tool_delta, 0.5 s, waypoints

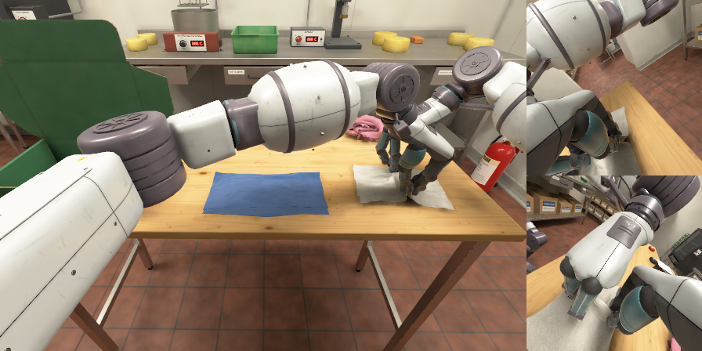R 339 378 544, -1 100 1, -100 -1 1, 0, tips 22 45 154, 30 62 155, 5 60 153. L 343 377 457, 0 100 1, -100 0 0, 0, tips 18 -47 153, 30 -63 155, 5 -64 154. Base. Head 0 37. Camera 413, 0 61 80, 100 0 0

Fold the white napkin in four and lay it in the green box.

R500500450500500500500t504537484i499476489m502492496 L500500450t507464484i498524489m501511494 B500500500
